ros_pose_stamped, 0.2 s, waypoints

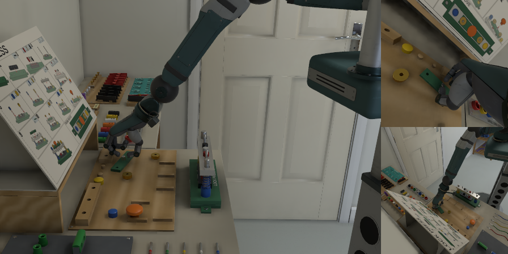R 351 612 14, 0 0 -100, 45 89 0, 9, tips 17 30 106, 18 64 108, 6 43 74. Base. Camera -768 759 558, 89 -27 -37, -28 -96 3
pose: {position: {x: 0.3508, y: 0.6117, z: 0.0142}, orientation: {x: -0.231, y: -0.973, z: 0.002, w: 0.001}}
gripper: {position: 0.0087}
thumb: {thumb_x: 0.0174, thumb_y: 0.0300, thumb_z: 0.1063}
index: {index_x: 0.0180, index_y: 0.0641, index_z: 0.1077}
middle: {middle_x: 0.0063, middle_y: 0.0434, middle_z: 0.0744}
base: {forward: 0.0000, left: 0.0000, turn_left: 0.000}

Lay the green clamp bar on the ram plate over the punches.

pose: {position: {x: 0.3509, y: 0.6121, z: 0.0049}, orientation: {x: -0.236, y: -0.972, z: 0.001, w: -0.001}}
gripper: {position: 0.0092}
thumb: {thumb_x: 0.0174, thumb_y: 0.0293, thumb_z: 0.1063}
index: {index_x: 0.0179, index_y: 0.0642, index_z: 0.1078}
middle: {middle_x: 0.0063, middle_y: 0.0435, middle_z: 0.0746}
base: {forward: 0.0002, left: 0.0000, turn_left: 0.000}
